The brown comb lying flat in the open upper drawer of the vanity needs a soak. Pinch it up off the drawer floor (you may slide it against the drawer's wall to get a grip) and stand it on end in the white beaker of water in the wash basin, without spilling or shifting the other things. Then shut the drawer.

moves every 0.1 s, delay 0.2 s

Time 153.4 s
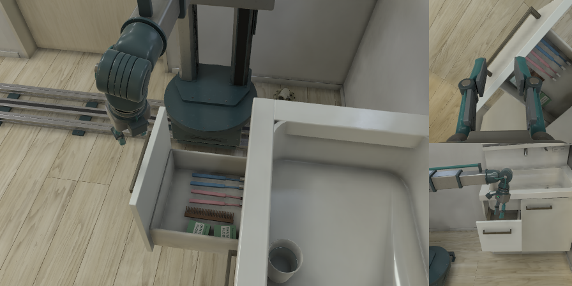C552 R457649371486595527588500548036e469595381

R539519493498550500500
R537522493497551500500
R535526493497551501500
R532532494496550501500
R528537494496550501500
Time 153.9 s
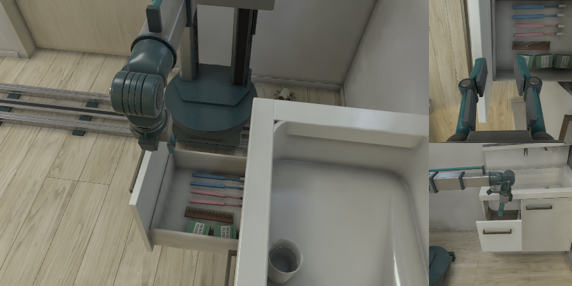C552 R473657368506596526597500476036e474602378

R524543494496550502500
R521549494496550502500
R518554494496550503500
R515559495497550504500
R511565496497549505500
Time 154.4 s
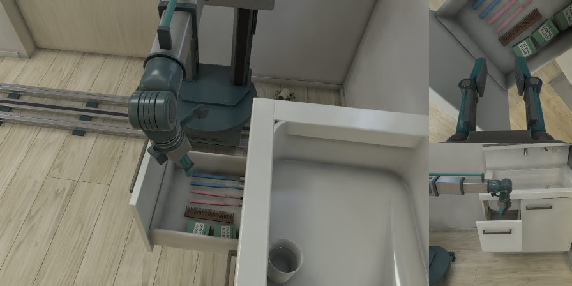C552 R482672366516598514566500425036e476612381

R508569496498546505500
R506572497498542505500
R503571498499535505500
R501569499499529504500
R499561499499521503500
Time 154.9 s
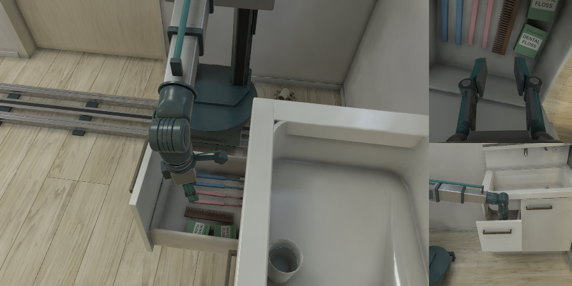C552 R486698364514599502509500400036e480633387

R499550500500514502500
R499535500500508502500
hold
hold
hold
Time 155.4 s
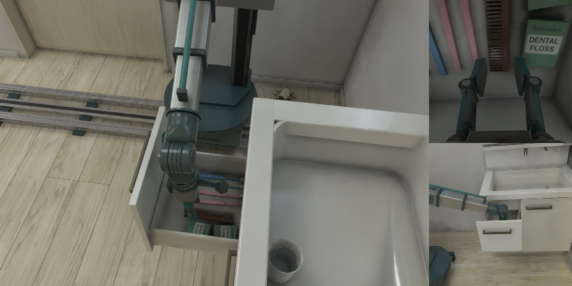C552 R486719364511599498485500401036e482653388

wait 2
R499502500
R498504501
R498506501
R497506502
R498507501
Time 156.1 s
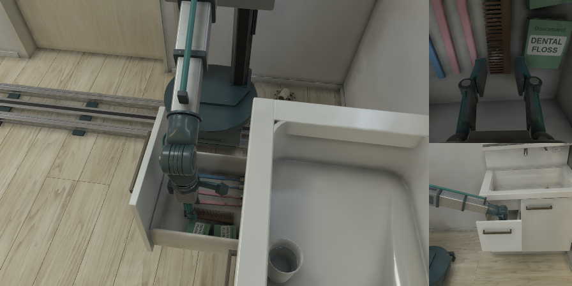C552 R486721364510599498484500401036e483655388

R498507501
R499507500
R500507500
R500507500
R500508500
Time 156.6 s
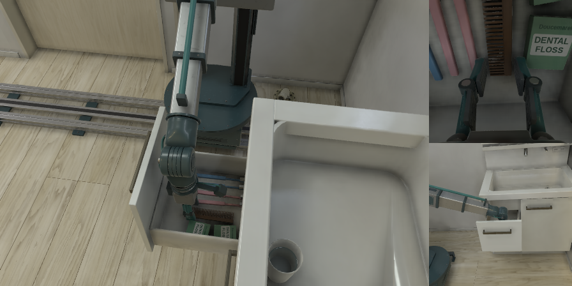C552 R485723364510599498484500401036e482657388

R500507500
R500506500
R500500500
hold
hold
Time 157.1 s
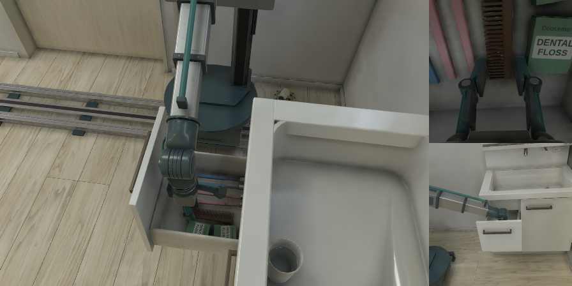C552 R485725364510599498484499401036e482659388

hold
hold
hold
R500500500500500500465
hold
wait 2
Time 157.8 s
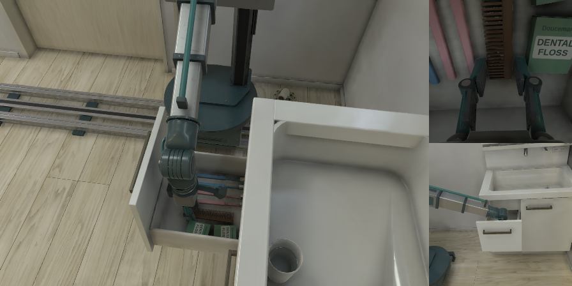C552 R485725364510599498484500401036e482659388

hold
hold
hold
hold
R500499500
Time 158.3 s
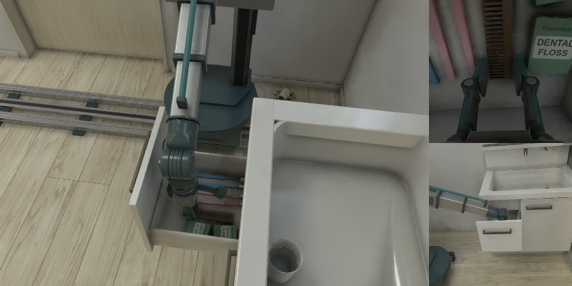C552 R485725364510599498484500401031e482659388

R500495500e499495500
R500489500e499489500
R500481500e499481500
R500475501e499474500
R500468501e499468501
R500466500e499466500
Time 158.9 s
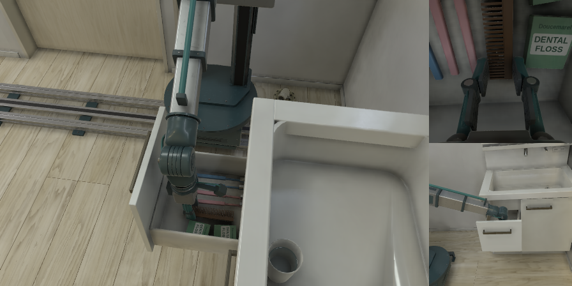C552 R485721364510599498484500401031e482657388

R500465500e499465500
R500468500e499468500
R500468500e499468500
R500469500e499469500
R500469500e499469500
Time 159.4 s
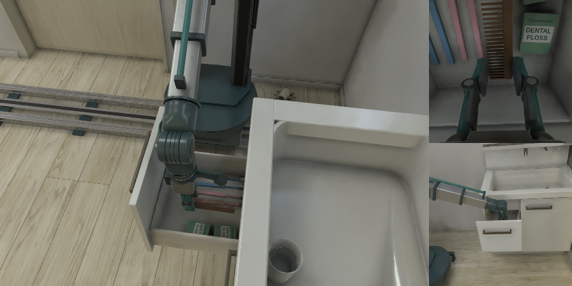C552 R485707364510599498484500401031e482641388

R500470500e500470500
R500470500e500470500
R500471500e500471500
R500471500e499471500
R500472500e499472500
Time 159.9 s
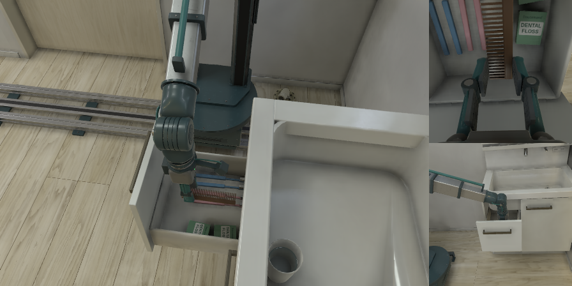C552 R485696364510599498484500401031e482632388

R500473500e499473500
R500474500e499474500
R500475500e500475500
R500477500e500476500
R500481500e500480500
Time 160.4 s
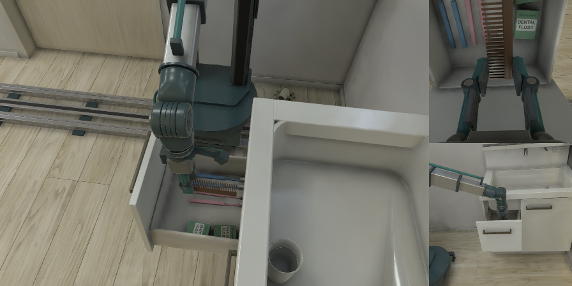C552 R485686364510599498484500401031e482621388

R500487500
hold
hold
hold
hold
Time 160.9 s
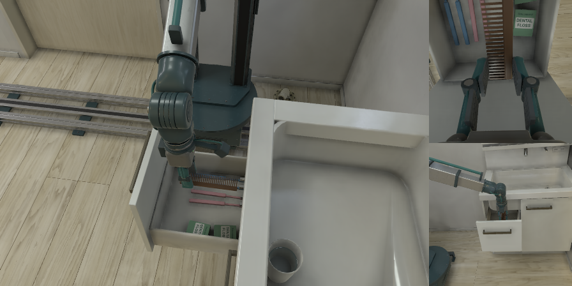C552 R485680364510599498484500401031e482614388

R498486497501499503500
R496472493501498506500
R494454488502497511500
R493442485502497514500
R492435482502496516500
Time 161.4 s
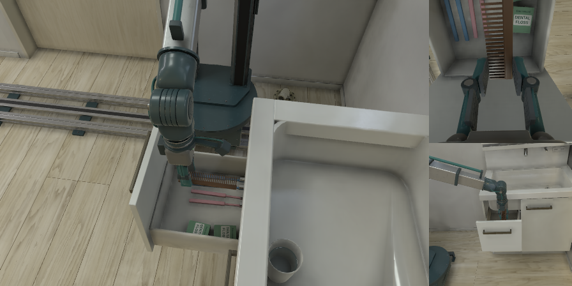C552 R484673363505600499486500401031e483608387

R493431481502496517500
R495431479501496517500
R500431477501496517500
R507433474501495517500
R516436472501495517500
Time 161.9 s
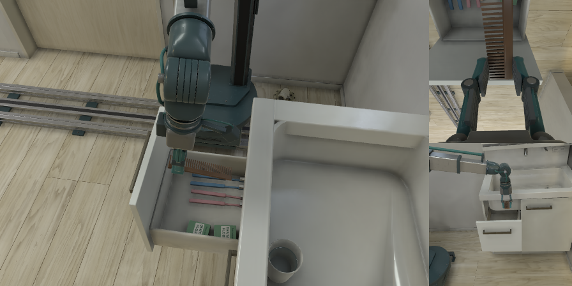C552 R482650356485599501491500400031e490590381

R528445468501494518500
R540455466501494519500
R549466464500494520500
R556475462500494521500
R558482461499494521500
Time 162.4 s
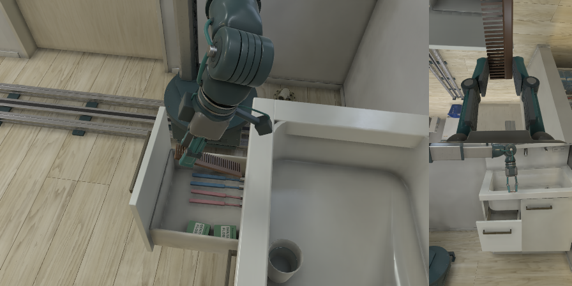C552 R490628345463593501498500400031e507573370

R559488461499494522500
R556496461499494523500
R553502461498493524500
R546508463498493524500
R541513464497493524500
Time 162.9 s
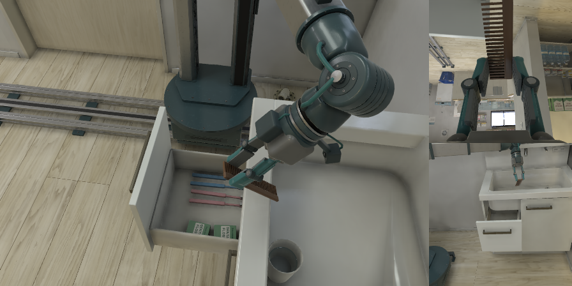C552 R512622329437578496506500400031e539574357

R534517468497494524500
R529520470496494524500
R523522475496494524500
R517522479496495523500
R513521486496496520500
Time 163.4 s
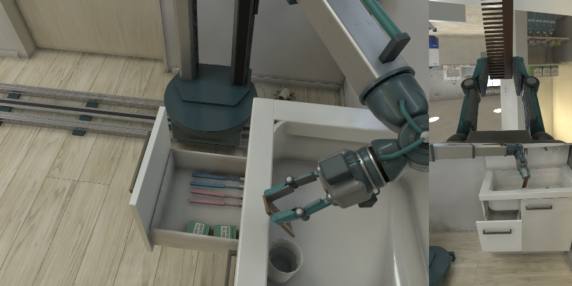C552 R527627316416553488515500401031e564590346

R508518491497497516500
R505513495498498510500
hold
hold
hold
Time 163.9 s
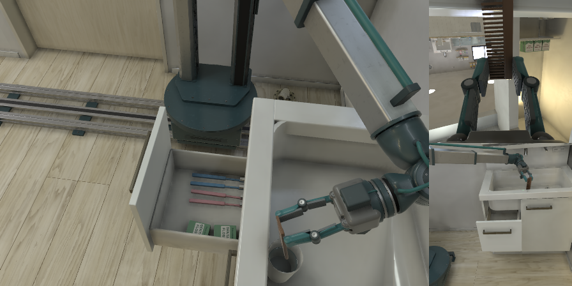C552 R531635311407532482519500402031e575610343

hold
R503509501499500503500
R507517502498500507500
R510526503498500510500
R513529503498501512500
R513531503498501512500
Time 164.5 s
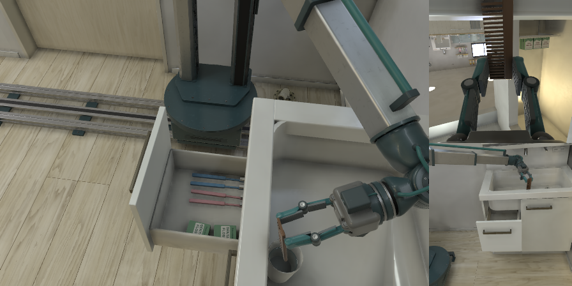C552 R531637311406529481519500402031e576613344

R514532502497500512500
R513533502497500512500
R513533502498500511500
R511533502498500510500
R510532502499500508500
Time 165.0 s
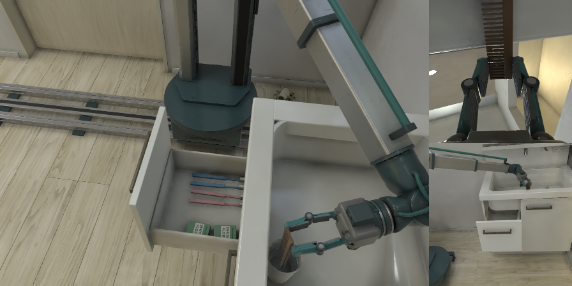C552 R537649312403513481519500402031e582632344

R507527502499500506500
R505521502499500505500
R503513501
hold
R501502500
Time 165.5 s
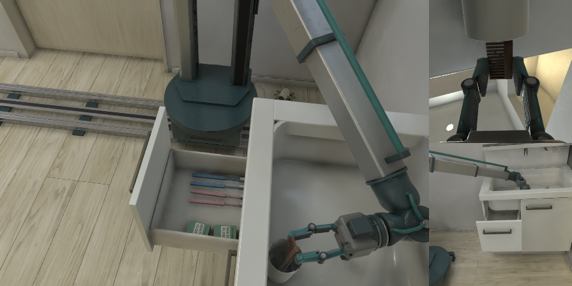C552 R540661313402501481519500402031e586650344

hold
hold
R500500500500500500513
hold
hold
